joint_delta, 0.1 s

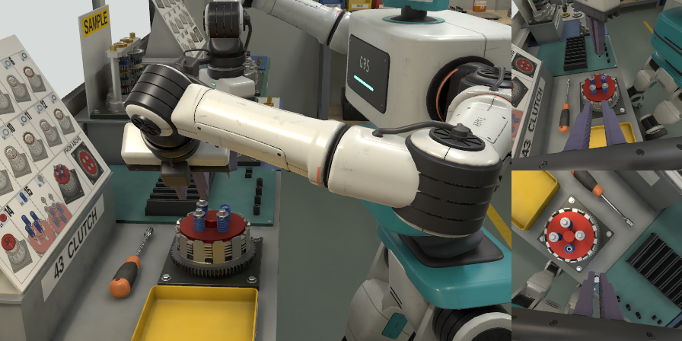R joints 115 25 -101 110 -69 83 -120, 376 -67 148, 0 -1 -100, 35 -94 1, 10. L joints 93 57 -83 92 -47 80 -67, 451 157 196, -15 -69 -71, -98 20 0, 20. Torso joints 356. Base. Camera 484 970 549, -14 -92 -37, -99 15 0

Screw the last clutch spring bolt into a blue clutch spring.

R486449518449500505416496 L500500500500501500500500
